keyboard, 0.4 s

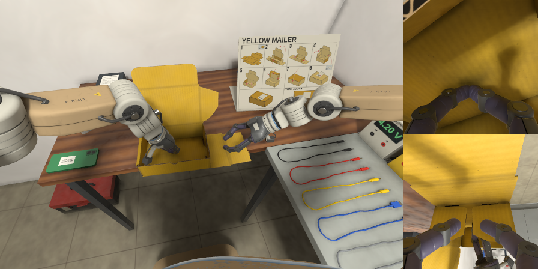R 87 489 378, -75 66 5, -7 0 -100, 22, tips 0 -20 146, 0 19 147. L -115 534 374, 13 95 28, -93 1 36, 0, tips 0 4 144, 0 -5 146. Base. Camera 1412, 0 76 64, 100 0 0

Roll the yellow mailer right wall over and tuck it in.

R> d38 f10 s33 k10 e32 j7 L> d1 f9 s3 index 0 -1 0
